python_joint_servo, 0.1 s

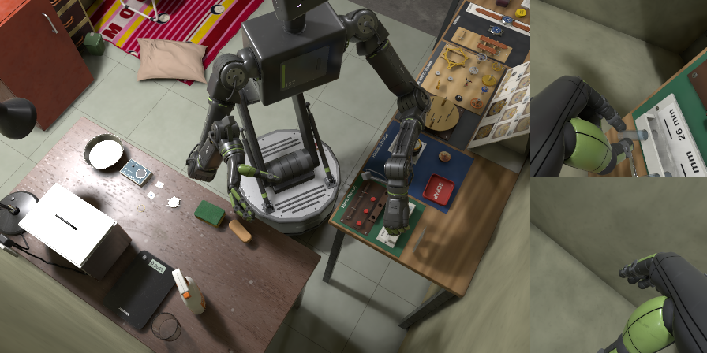R joints 31 34 11 138 24 -81 104, 491 -301 1249, 84 54 -7, 54 -84 6, 96, tips 15 -12 123, 21 106 124, 4 106 125, -13 107 122, -28 104 102. L joints 49 24 -53 86 28 -62 -5, 614 101 867, 33 28 -90, -69 72 -3, 1, tips 16 -36 123, 16 -60 124, 7 -45 62, -10 -42 56, -22 -42 51. Torso joints 427. Base. Camera 951 -455 2338, -42 15 -90, 40 92 -3
right.servo_j([0.542, 0.594, 0.196, 2.413, 0.414, -1.409, 1.819])
right.gripper.move(0.096)
right.move_thumb(0.015, -0.012, 0.123)
right.move_index(0.021, 0.106, 0.124)
right.move_middle(0.004, 0.106, 0.125)
right.move_ring(-0.013, 0.107, 0.122)
right.move_little(-0.028, 0.104, 0.102)
left.servo_j([0.861, 0.411, -0.934, 1.504, 0.489, -1.080, -0.079])
left.gripper.move(0.001)
left.move_thumb(0.016, -0.036, 0.123)
left.move_index(0.016, -0.060, 0.124)
left.move_middle(0.007, -0.045, 0.062)
left.move_ring(-0.010, -0.042, 0.056)
left.move_little(-0.022, -0.042, 0.051)
torso.move(0.427)
base.move(0.000, 0.000, 0.000)

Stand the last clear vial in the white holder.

right.servo_j([0.542, 0.594, 0.195, 2.412, 0.413, -1.409, 1.819])
left.servo_j([0.856, 0.413, -0.934, 1.509, 0.480, -1.075, -0.075])
left.gripper.move(0.000)
left.move_thumb(0.016, -0.042, 0.122)
left.move_index(0.016, -0.054, 0.123)
left.move_ring(-0.011, -0.042, 0.056)
left.move_little(-0.021, -0.041, 0.052)
